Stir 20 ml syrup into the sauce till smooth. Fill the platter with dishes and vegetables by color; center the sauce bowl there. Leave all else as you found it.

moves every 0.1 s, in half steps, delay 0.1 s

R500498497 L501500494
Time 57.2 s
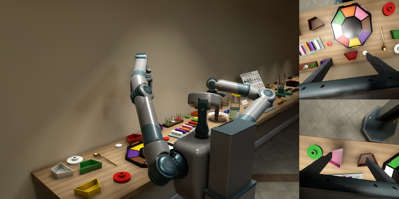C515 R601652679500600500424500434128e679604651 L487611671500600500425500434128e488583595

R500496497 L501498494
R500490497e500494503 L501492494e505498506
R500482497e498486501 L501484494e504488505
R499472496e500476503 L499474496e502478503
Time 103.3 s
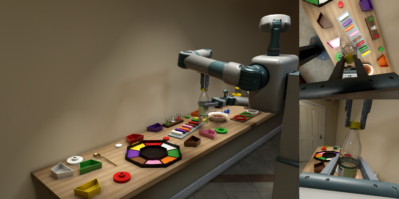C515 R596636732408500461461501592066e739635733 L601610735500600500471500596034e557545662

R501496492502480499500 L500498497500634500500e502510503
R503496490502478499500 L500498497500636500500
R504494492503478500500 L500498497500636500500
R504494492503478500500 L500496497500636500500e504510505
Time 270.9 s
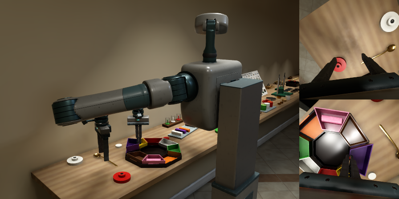C515 R482669635501600500400501503003e549600686 L437660575500600500460501592095e420572494

R499508496500498503500
R497520492
R498536494
R500544497500498500500
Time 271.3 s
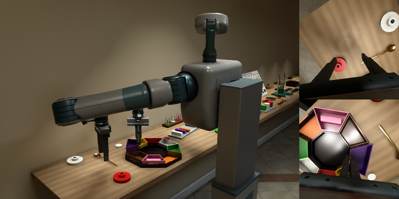C515 R481671634500600500400500502003e549602685 L436660574501600500460500592095e420572494

R502544499
R502538499
R504524499
hold
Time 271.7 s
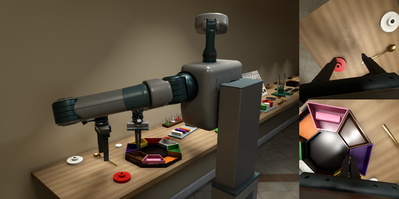C515 R481679633501600500400501502003e549605683 L437660574501600500460500592095e420572494

hold
R502500499
hold
hold
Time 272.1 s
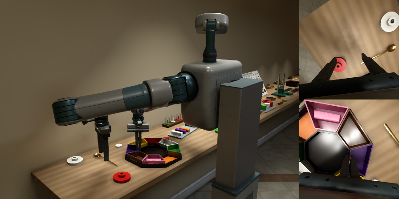C515 R481680633500600500400500501003e550606683 L437660574501600500460500592095e420572494

R502500499500500500512
hold
hold
hold
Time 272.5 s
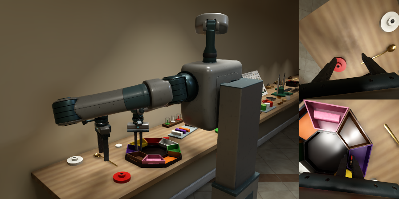C515 R481680633500600500400500501015e550606683 L436660574501600500460501592095e420572494

R504484502
R504460502
R511430512500498500519
R528404527500496500500
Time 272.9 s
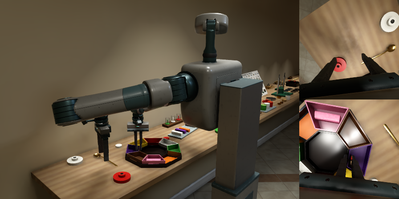C515 R481676634500600500400500501015e549603684 L437660574501600500460501592095e420572494

R555408556500486500500
R582436586500472500500
R604470609499460498500
R614492622499456498500
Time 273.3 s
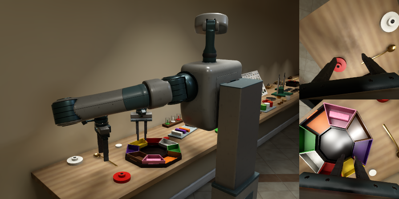C515 R490663643500600500400500491034e561594696 L436660574501600500460500592095e420572494

R618500624499456498500
R617504622500458500500
R617506622502460499500
R617506622502460499500
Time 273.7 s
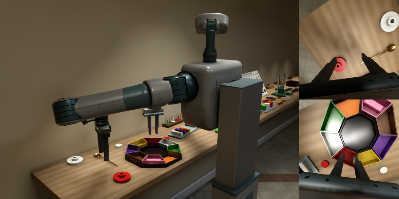C515 R509663664499600500406499466034e586589707 L437660575501600500460500592095e420572494

R618504624500458497500
R616504625499458498500
R616502625500458500500
R616504625500460500500
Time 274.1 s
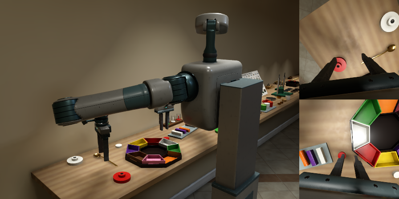C515 R526664683500600500415500447034e605585711 L437660574501600500460500592095e420572494

R614504622502460499500
R610504617502462499500
R598502601502466499500
R577502580500472500500
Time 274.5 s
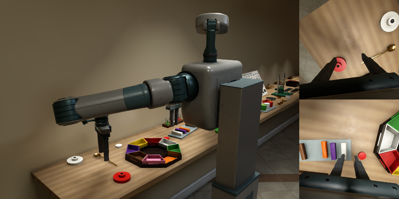C515 R545665703500600500429500429034e628580710 L437660575501600500460500592095e420572494

R551500552500480500500
R525498526
R510498510
hold
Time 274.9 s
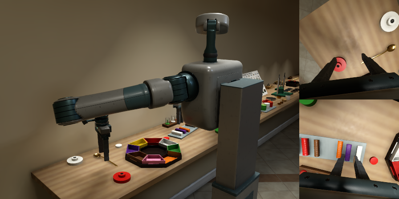C515 R555666715500600499440499420034e638577708 L437660575500600500460501592095e420572494

hold
hold
R503518498
R505540496
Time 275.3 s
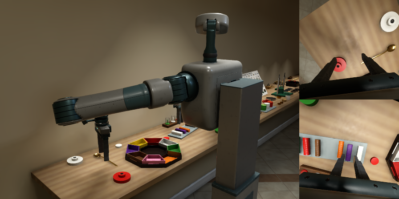C515 R555666715500600500440500420034e638577708 L437660575500600500460501592095e420572494

R506566495
R505578496e484526499
R505574496e484524499
R503560498e484522499
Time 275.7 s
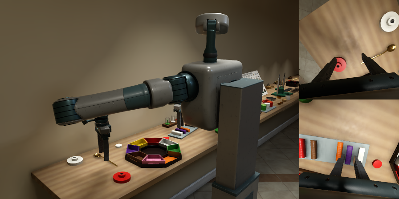C515 R556677714501600499440500420034e636581708 L437660575500600500460501592095e420572494

R502536499
R502516499
hold
R503500498500500500488
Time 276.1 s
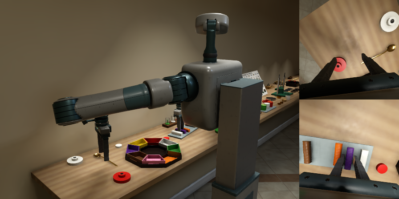C515 R556683714500600500440500420034e635583708 L437660575500600500460501592095e420572494

hold
hold
hold
hold
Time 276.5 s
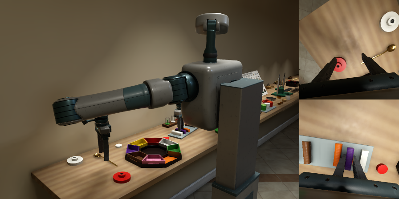C515 R556683714500600499440500420024e635583708 L437660575500600500460501592095e420572494

R502500499500500500496
hold
hold
R502476499
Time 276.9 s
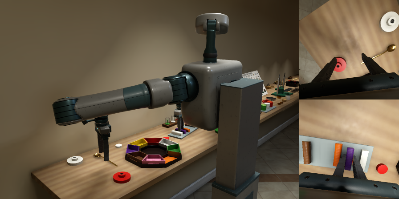C515 R556683714500600499440500420024e635583708 L437660575500600500460501592095e420572494

R499450498
R492410493
R480386480501502502500
R451396452500514500500
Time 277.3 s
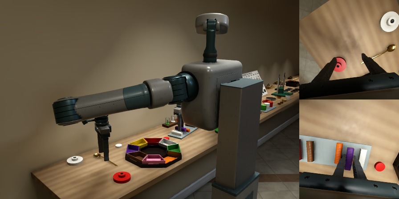C515 R556674714500600500440500420024e637579708 L437660575500600500460501592095e420572494

R422426423500526500500
R397462400499534498500
R386484391500538500500
R383494388500538500500e363528508
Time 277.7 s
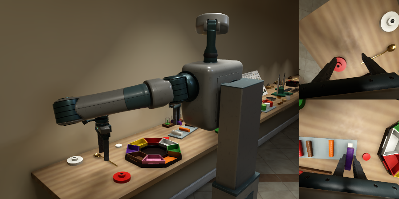C515 R543662702500600500429500430024e623580711 L437660575500600500460501592095e420572494

R383498388500538500500
R385498386500536500500
R385498386500538500500
R385498386500538503500
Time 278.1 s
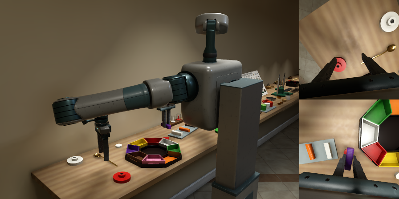C515 R523662683501600500415501447024e599585710 L437660575500600500460501592095e420572494

R385498386500538503500
R385498386500536503500
R386498388500536500500
R384498389500536500500
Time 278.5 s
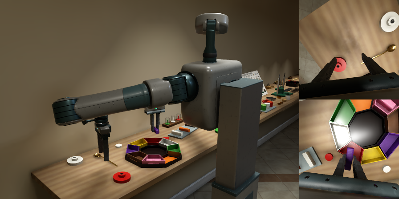C515 R503662664501600500406501467024e574590703 L437660574500600500460501592095e420572494

R384498389501538502500
R386498388500536503500
R391500392500536503500
R409518408500530503500
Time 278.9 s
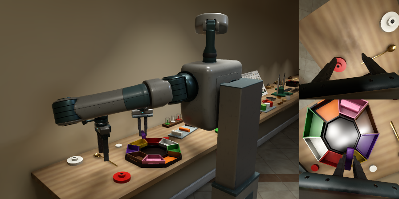C515 R483662646501600500401501488024e551594690 L436660574501600500460501592095e420572494

R428538427501524502500
R456554455501514502500
R479554478
R496538495
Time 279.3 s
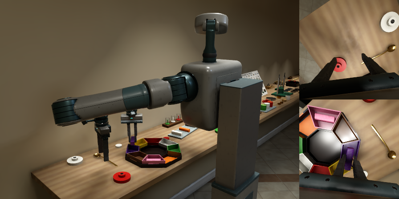C515 R471669634501600500400501501024e541598680 L436660574501600500460500592095e420572494

R503520500
hold
hold
hold
